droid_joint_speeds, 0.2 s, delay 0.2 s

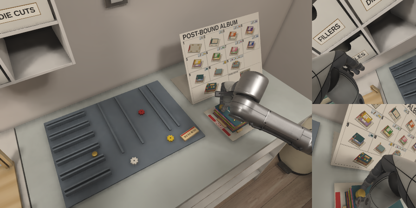R joints 1 31 -16 119 -4 -94 67, 506 -397 849, 1 1 -100, 71 -70 0, 6, tips 16 34 134, 17 64 135, 7 49 68, -12 47 60. L joints 64 64 -48 117 59 -86 63, 673 250 1166, 0 0 -100, -100 0 0, 104, tips 9 10 133, 25 -112 135, 7 -113 135, -11 -113 131. Torso joints 787. Base. Camera 253 168 1473, 51 -44 -74, -65 -76 0

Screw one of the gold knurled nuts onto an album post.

[0.03, -0.05, 0.01, -0.04, -0.04, -0.06, 0.06, 0.93, 0.000, 0.000, 0.000, -0.006, 0.006, -0.002, 0.000, 0.000, 0.000, 0.000, 0.000, 0.000, 0.00, 0.00, 0.00, -0.01, 0.00, 0.01, -0.01, 0.00, 0.000, 0.000, 0.000, 0.000, 0.000, 0.000, 0.000, 0.000, 0.000, 0.000, 0.000, 0.000, 0.000, 0.000, 0.000, 0.00]
